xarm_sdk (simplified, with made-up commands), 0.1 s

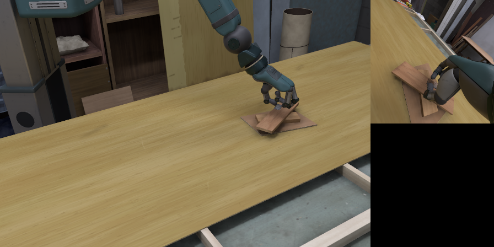R 722 -181 78, 10 12 -99, 88 -48 3, 7, tips 17 30 106, 18 59 108, 6 44 64. Camera 564 -1150 602, -11 85 -51, 99 10 -4
arm.set_servo_cartesian([722.1, -181.1, 78.2, 178.4, -9.0, 61.7])
arm.set_gripper_position(64)
arm.move_thumb(17.1, 29.6, 106.2)
arm.move_index(18.3, 59.2, 108.4)
arm.move_middle(6.3, 44.5, 64.2)

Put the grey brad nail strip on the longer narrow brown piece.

arm.set_servo_cartesian([722.1, -181.1, 78.4, 178.2, -9.0, 61.7])
arm.set_gripper_position(39)
arm.move_thumb(16.7, 30.4, 105.2)
arm.move_index(19.0, 55.4, 106.5)
arm.move_middle(6.3, 44.5, 66.2)
